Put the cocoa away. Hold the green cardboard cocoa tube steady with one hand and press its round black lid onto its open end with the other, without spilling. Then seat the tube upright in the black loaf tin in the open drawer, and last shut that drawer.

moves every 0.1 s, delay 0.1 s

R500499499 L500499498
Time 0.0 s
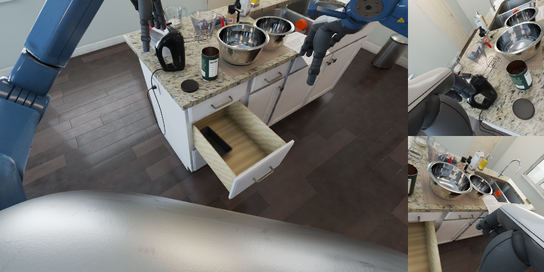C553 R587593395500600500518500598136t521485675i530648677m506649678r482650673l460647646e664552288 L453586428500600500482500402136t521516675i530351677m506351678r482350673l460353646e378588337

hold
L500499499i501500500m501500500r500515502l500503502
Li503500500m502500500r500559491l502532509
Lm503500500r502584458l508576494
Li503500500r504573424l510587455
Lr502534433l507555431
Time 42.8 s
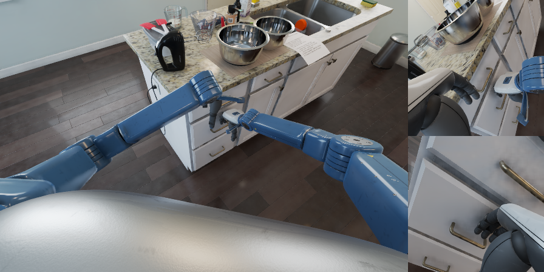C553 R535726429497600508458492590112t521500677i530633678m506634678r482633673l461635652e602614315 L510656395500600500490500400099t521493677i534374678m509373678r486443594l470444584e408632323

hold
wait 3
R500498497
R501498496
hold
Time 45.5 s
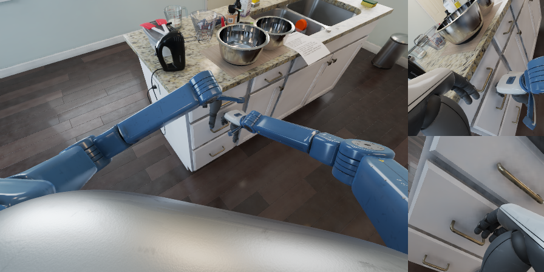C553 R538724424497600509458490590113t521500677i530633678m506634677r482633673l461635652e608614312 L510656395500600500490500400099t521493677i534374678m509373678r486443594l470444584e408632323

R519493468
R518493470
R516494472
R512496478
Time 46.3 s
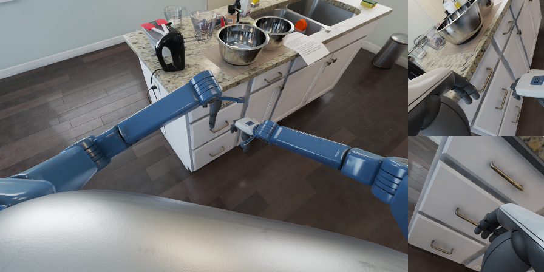C553 R549720408497600509459491591112t521500677i530633678m506634677r482633673l461635652e629615298 L510656395500600500490500400099t521493677i534374678m509374678r486443594l470444584e408632324

hold
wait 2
R499499500
hold
hold
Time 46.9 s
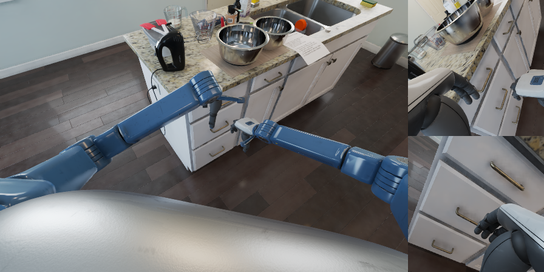C553 R549720408497600508458491591112t521500677i530633678m506634677r482633673l461635652e629614299 L510656395500600500490500400099t521493677i534374678m509373678r486443594l470444584e408632324

hold
hold
hold
hold
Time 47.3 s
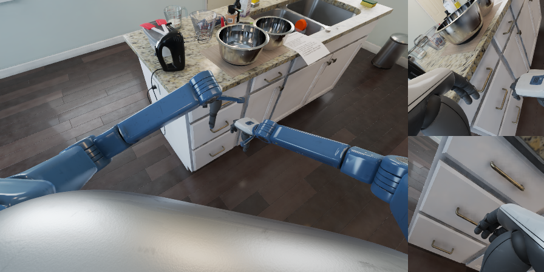C553 R549720408497600508458491591112t521500677i530633678m506634677r482633673l461635652e629614299 L509656395500600500490500400099t521493677i534374678m509374678r486443594l470444584e408632324

hold
hold
hold
hold
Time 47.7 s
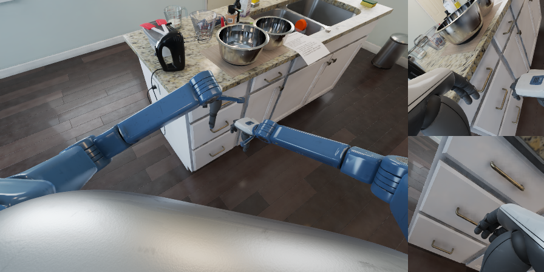C553 R549720408497600508458491591112t521500677i530633678m506634677r482633673l461635652e629614299 L509656395500600500490500400099t521493677i534374678m509373678r486443594l470444584e408632324

done
